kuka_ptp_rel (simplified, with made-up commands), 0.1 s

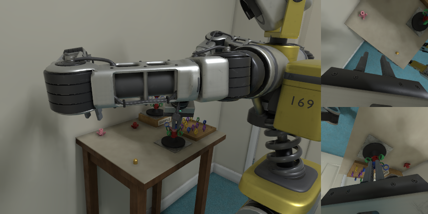R joints 101 -4 -114 105 81 -85 -29, 356 13 103, 31 -28 -91, 66 75 0, 7. L joints 81 66 -80 95 -82 75 -33, 485 297 173, 17 -31 -94, -88 -48 0, 36. Torso joints 420. Base. Camera -187 648 454, 67 -67 -31, -70 -72 5

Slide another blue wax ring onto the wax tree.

R: PTP_REL {A1 -0.15, A2 0.27, A3 -0.25, A4 -0.13, A5 -0.27, A6 0.21, A7 -0.28}
L: PTP_REL {A1 0.03, A2 -0.02, A3 0.01, A4 -0.04, A5 0.02, A6 0.05, A7 0.00}
